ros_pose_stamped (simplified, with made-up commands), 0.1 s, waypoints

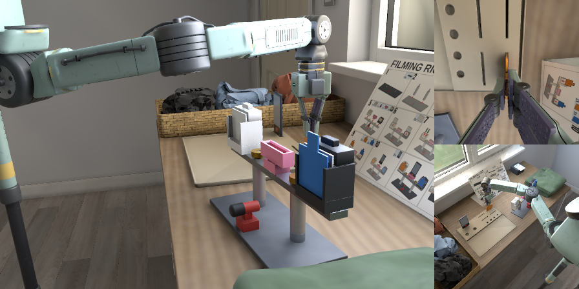R 875 3 99, 0 0 -100, 100 -4 0, 2. Base. Camera 464 -927 376, 17 94 -29, 98 -19 -5
pose: {position: {x: 0.8748, y: 0.0030, z: 0.0991}, orientation: {x: -0.721, y: -0.693, z: -0.002, w: 0.000}}
gripper: {position: 0.0019}
base: {forward: 0.0000, left: 0.0000, turn_left: 0.000}

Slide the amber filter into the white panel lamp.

pose: {position: {x: 0.8733, y: 0.0022, z: 0.1190}, orientation: {x: -0.719, y: -0.695, z: -0.002, w: 0.000}}
gripper: {position: 0.0000}
base: {forward: -0.0002, left: 0.0001, turn_left: 0.000}
